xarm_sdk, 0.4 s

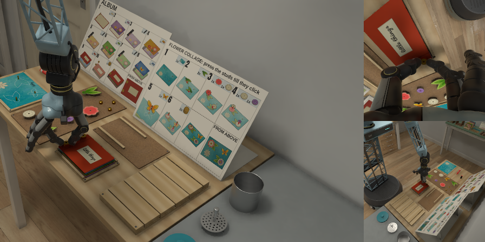R 692 48 872, -1 1 -100, -77 64 1, 10, tips 0 -19 175, 30 102 173, 0 15 177, -30 104 173. Base. Camera 110 -757 1666, 67 45 -59, 61 -79 10
arm.set_servo_cartesian([692.4, 47.9, 872.0, 179.2, 0.0, -129.6])
arm.set_gripper_position(59)
arm.move_thumb(0.0, -19.2, 175.3)
arm.move_index(30.3, 102.1, 172.8)
arm.move_middle(0.0, 14.6, 177.2)
arm.move_ring(-30.3, 103.6, 172.6)
base.move(0.0, 0.0, 0.0)

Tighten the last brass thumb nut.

arm.set_servo_cartesian([693.1, 49.4, 872.2, 179.3, -0.4, -183.6])
arm.set_gripper_position(0)
arm.move_thumb(0.0, -15.2, 174.3)
arm.move_index(30.3, 105.1, 171.0)
arm.move_middle(0.0, 9.6, 176.2)
arm.move_ring(-30.3, 113.1, 165.9)
base.move(0.1, 0.0, 0.0)
